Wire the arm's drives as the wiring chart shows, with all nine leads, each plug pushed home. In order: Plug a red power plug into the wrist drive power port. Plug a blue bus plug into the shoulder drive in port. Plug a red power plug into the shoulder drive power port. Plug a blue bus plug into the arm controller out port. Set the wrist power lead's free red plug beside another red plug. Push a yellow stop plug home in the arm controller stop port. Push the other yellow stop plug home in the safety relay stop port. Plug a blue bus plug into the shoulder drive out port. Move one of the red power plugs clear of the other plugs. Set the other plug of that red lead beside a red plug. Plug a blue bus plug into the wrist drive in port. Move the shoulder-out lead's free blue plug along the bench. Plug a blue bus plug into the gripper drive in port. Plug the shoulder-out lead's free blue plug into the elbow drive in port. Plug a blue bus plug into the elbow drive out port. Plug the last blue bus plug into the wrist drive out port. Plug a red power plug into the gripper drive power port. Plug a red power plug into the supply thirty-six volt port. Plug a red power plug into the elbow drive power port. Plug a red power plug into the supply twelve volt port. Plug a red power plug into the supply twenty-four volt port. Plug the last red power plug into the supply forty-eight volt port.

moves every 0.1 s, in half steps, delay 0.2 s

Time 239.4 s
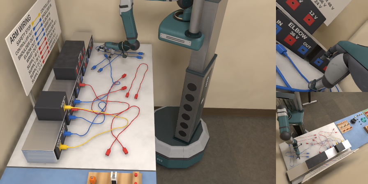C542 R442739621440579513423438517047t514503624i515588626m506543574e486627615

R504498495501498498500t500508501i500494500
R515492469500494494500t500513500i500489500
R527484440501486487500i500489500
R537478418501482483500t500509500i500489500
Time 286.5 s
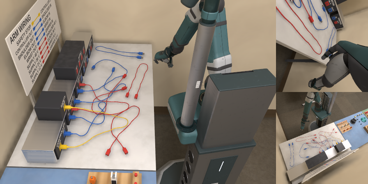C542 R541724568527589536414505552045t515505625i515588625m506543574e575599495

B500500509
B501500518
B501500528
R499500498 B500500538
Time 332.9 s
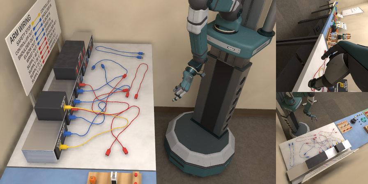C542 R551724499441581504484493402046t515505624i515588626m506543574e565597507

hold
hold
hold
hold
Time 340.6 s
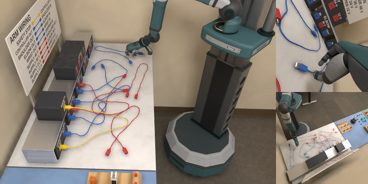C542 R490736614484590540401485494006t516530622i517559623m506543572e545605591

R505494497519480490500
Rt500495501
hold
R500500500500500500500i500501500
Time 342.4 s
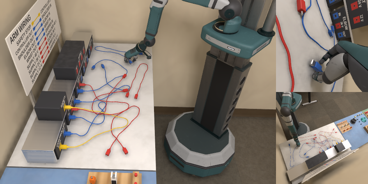C542 R489748612493590542401500484017t515524624i515569625m506543574e542614591

Rt500505500i500495500
Rt500504500i500495500
Rt500505500i500495500
Rt501505500i501494500
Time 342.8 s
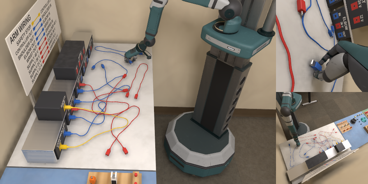C542 R489748612493590542401500483009t515530625i515565625m506543574e542614591

Rt500501500i500498500
Rt501504498i501495498m500500498
Rm500500497
Rt501507498i501493498m500500497
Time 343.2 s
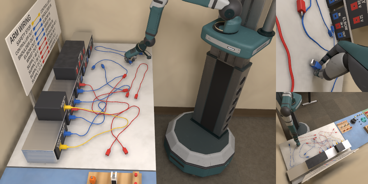C542 R489748612493590542401500483005t515533625i515562626m506543574e542614590

Rt500506499i501494499m500500497
R500500500498502500500m500500497
R500502502484518499500
R499504504468534497500
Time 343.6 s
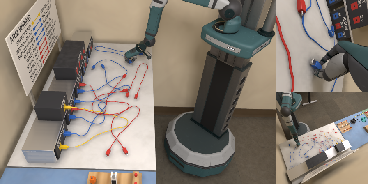C542 R489748612493590542401500483004t515533624i515561626m506544571e542614591

R499504504461544500500
R501504506463546502500
R500504508464548505500
R502504509466550507500
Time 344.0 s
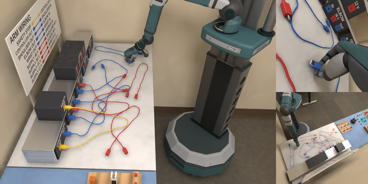C542 R489748612500597525400499504004t514533625i515561626m506544569e542612592

R504506509467550511500
R505506507468548514500
R505506507470548516500
R507506508471548520500
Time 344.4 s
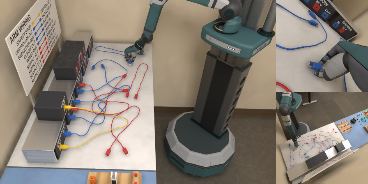C542 R489748612499600500408499539004t514533624i516560626m506544569e543612594

R509506506470548524500t503506499m500500499
R509508504472546527500
R508510502473544531500
R508512500474542535500
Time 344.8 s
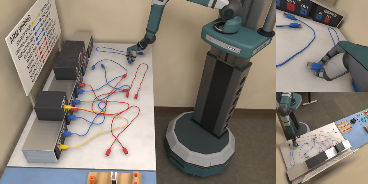C542 R489748613482597481427499568004t513534624i516561626m506544569e544613596

R508512500475538540500
R510512500477536542500
R508514502480532547500
R508514502482526547500
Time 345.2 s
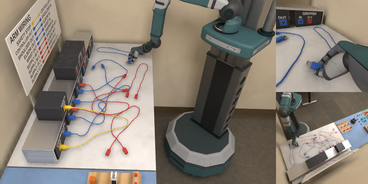C542 R490748613452584474451500587003t516534624i516561626m506544568e544619597

R506510501487516530500
R502506500496506511500
hold
hold
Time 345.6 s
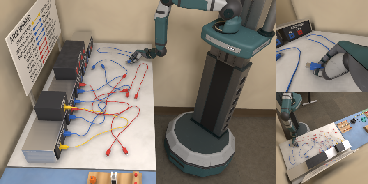C542 R490749613426563475468500595003t517534625i516561626m506544568e543630598

hold
Rt499508498i501491498
R500500500t500518494i503481493
R500482500t501529488i505471487m500500499
R500460502t502533484i506467482m500500497
R500446502t502527489i504473488
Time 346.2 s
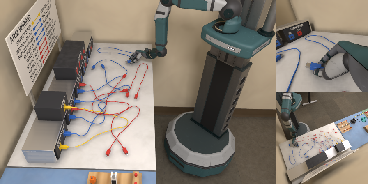C542 R490749613425562475468500595003t516534625i516560626m506544568e543631598

R500450500t502519493i503480492m500500497
R498470500t502515495i503484494m500500497
Ri503484494m500501498
Rt502516494m500501498
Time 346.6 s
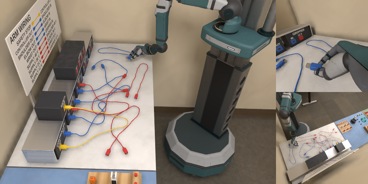C542 R490739613425562475468500595002t515535625i516560626m506544565e544621598

R500500498
R503498503
R515486526500506500500
R530474553500514500500
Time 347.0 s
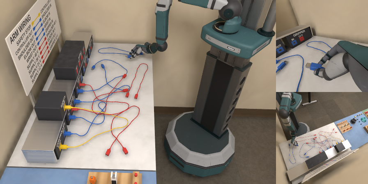C542 R490738613425562475468500595003t515534624i516560626m507545563e544620598

R544466573500518500500
R550462582500520500500
R550460584500520500500
R547462579500520500500
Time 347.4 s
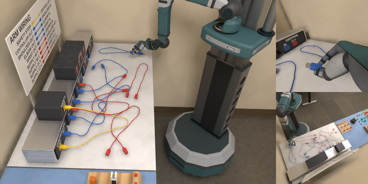C542 R496733623424562481476500597003t515534624i516560626m507545563e547615604

R538470569500516500500t502520493i502481492
R532478554500512500500t502516495i502484494
R518486530500508500500
hold
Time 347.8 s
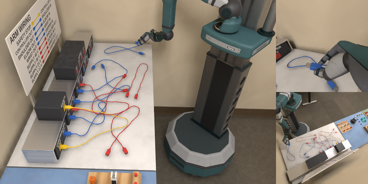C542 R505726640422562492489500599003t515534624i515559626m507545563e555608612

hold
hold
hold
hold
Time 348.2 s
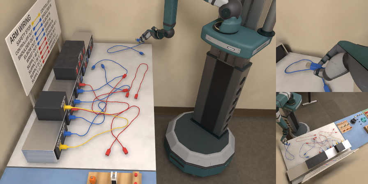C542 R507724643421562494493500600003t515534625i516559626m507545563e557606614

hold
B507500500
B518500500
B530500500
B541500501
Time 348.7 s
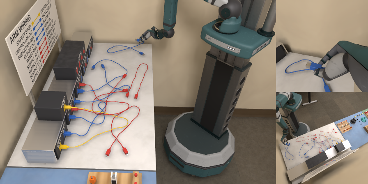C542 R506724643421561494493500600003t515534625i516559626m507545563e557606613

B550500501
B558500500
B563500500
B566500500
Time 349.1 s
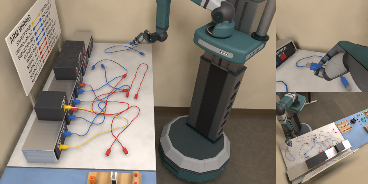C542 R492724630421562494493500600003t515534625i516559626m507545563e545606602

B566500501
B565500501
R500500500 B560500500
B554500500
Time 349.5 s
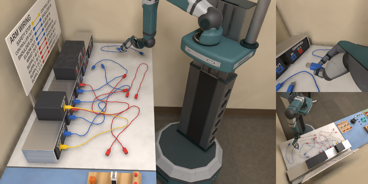C542 R471724611422562494493500600003t515534625i516559626m507545563e524606583

B545500500
B535500500
B524500500
B512500500
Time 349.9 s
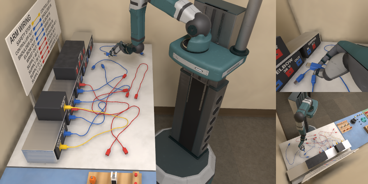C542 R455724596422562494493500600003t515534625i516559625m507545563e507606567

B506500495
B508500484
B516500470
R496500497 B525499456
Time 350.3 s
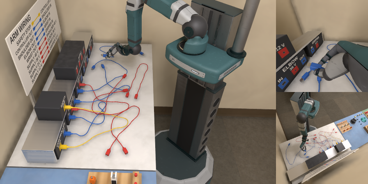C542 R452724594421562495493500600003t515534625i516559626m507545563e502606563

R498500500 B532498444
R502500502 B536498435
B540498430
B542497426
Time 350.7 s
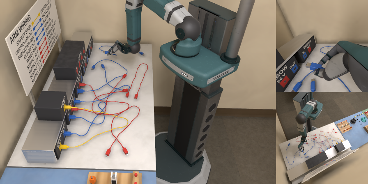C542 R455724603422562506508500600003t515534625i516559625m507545563e501606566

B543497424
B542497428
B538498434
B533498442
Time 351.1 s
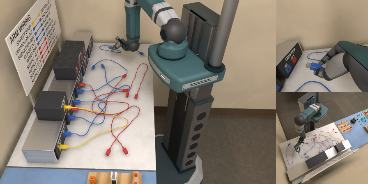C542 R461724617425562523529500596003t515534625i516559625m507545563e498606571

B527499452
B521499465
R500500500 B512499479
R500500500t501517494
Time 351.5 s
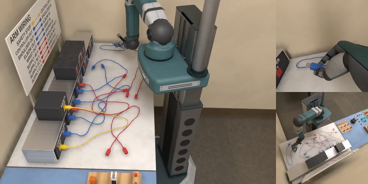C542 R468724626430562535544500590003t515534625i516559626m507545563e496606575

R500500500
hold
hold
R474512505499494496500 B500500500
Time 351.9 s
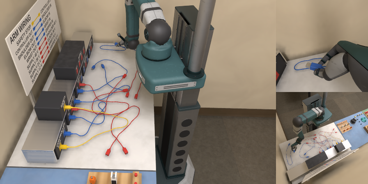C542 R469724627430562536546500589003t515534624i516559626m507545563e496606575

R450524509495488493500
R430532512494482489500
R419538512493480488500t501520493i503481493
R414538514493480486500t502523491i504478491
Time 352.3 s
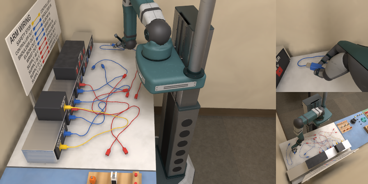C542 R462728629430565531541500591003t515534624i516559626m507545563e493608575

R416538513493480486500t502526490i505475489
R424534513493482488500t503529488i505472487
R434532511494486489500t504532485i505469484
R446524509495488493500t504533484i506468483
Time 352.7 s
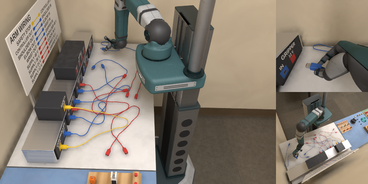C542 R444736631434573517527502596002t515535624i516559626m507545562e485614573

R458518507498490494500
R478510504499494496500
R492502501t503526489i504473487
Rt503519493i503480492m500501499
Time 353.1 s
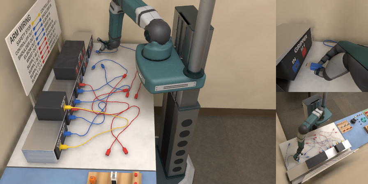C542 R433742632437577510519503598002t514535624i517559626m507545562e480620571

Rt502515495i501484494
Ri501483494
R500500500498502501500t503516495m500500501
R492510501491506505500
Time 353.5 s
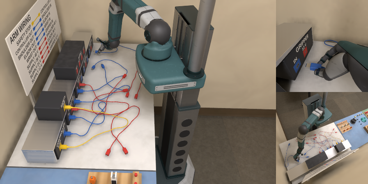C542 R433742632437577510519503598003t514534624i517560626m507546562e479620571

R482518502484512510500
R473516501486508509500
R473506501
R484500502
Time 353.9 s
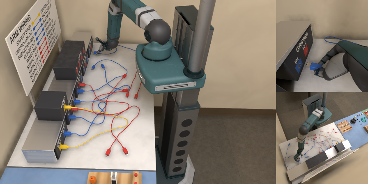C542 R430744632434574507524512596004t515534625i516559626m507545563e478622571

hold
hold
hold
R502498499504494494500
R504496499507490491500
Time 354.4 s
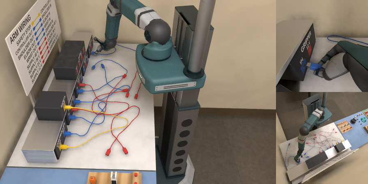C542 R427744632433574506523513596004t515534625i516559626m507545563e477623570

R502496499507490491500
R500496500508490493500
hold
hold
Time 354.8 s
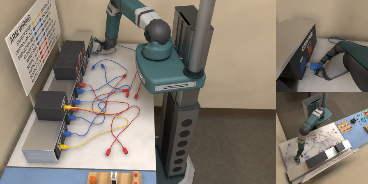C542 R428744632436577506519508598004t515534625i516559626m507545563e477623570

hold
R495500498
R492498496500498500500
R491498499
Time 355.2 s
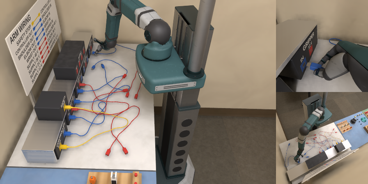C542 R428744632437578506516505598004t515534625i516559626m507545563e477623570

R492500501
R494500500
R494500500
R494498500
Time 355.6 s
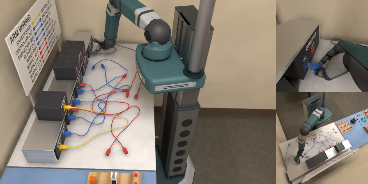C542 R426744632437578506516505599004t515534625i516559626m507545563e476623570

R494496500500500500500
R494494500t502520493i503481493
R494494500t503523491i504478490
Rt504526489i505474488
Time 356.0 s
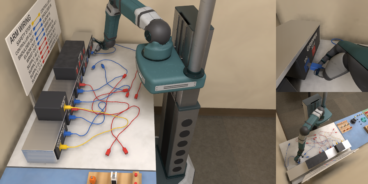C542 R425743632437578505515506599003t515534625i516559626m507545563e476623570

Rt505529487i506472486
R496498501t505532485i506469484
Rt505533484i506468483
hold
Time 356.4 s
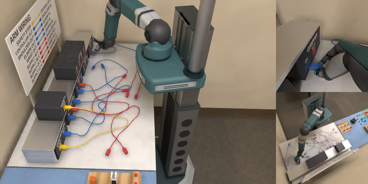C542 R425743632437578505515506599002t514535624i516559625m507546563e476622570

R491498499i506468483
R487498498501498502500
R484498497
R482498498
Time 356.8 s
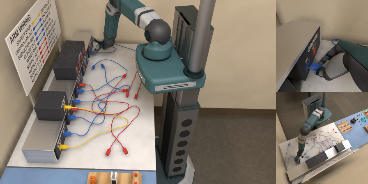C542 R425743632437578505515506599002t514536624i516560626m507546563e476622570

R482498498
R480498497498498501500t507531485
R478500497
R476500498501498502500
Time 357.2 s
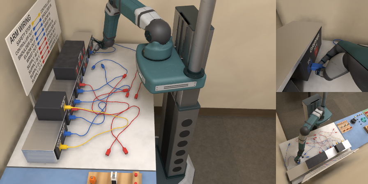C542 R423742632437577504515506599001t513537624i515560626m507546563e475623569

R480500497
R484498497t507531485
R487500500
R490500502
